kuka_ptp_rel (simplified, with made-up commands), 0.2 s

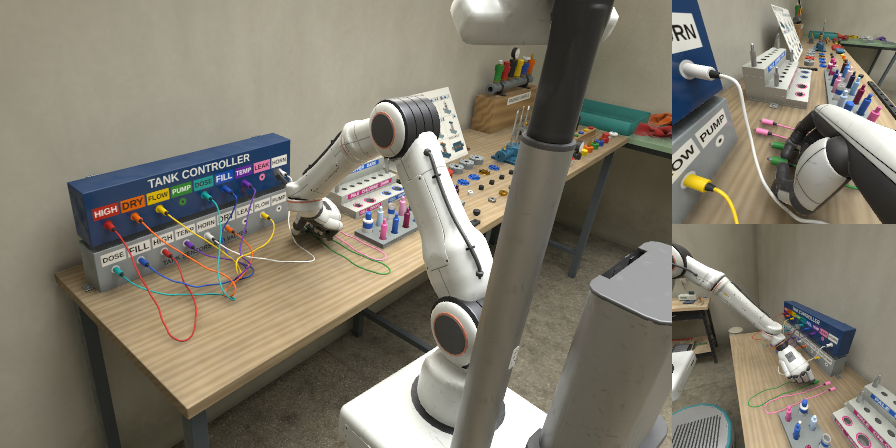R joints 6 33 102 -86 39 145, 758 -181 11, 51 2 -86, 4 -100 0, 0, tips 25 52 154, 27 79 156, 9 62 97, -14 57 86, -30 57 78. Torso joints 473. Base. Camera -294 652 746, 66 -60 -46, -65 -76 6

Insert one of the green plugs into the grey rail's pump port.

PTP_REL {A1 0.01, A2 0.66, A3 -3.20, A4 3.17, A5 -0.49, A6 -4.96}
GRIP(0.2)
SET_thumb({thumb_x -0.6, thumb_y -2.5, thumb_z 1.5})
SET_index({index_x -0.5, index_y 2.5, index_z 1.6})
SET_middle({middle_x 0.0, middle_y 0.1, middle_z -3.8})
SET_ring({ring_x 0.1, ring_y 0.6, ring_z -2.7})
SET_little({little_x -0.8, little_y 1.1, little_z -2.8})
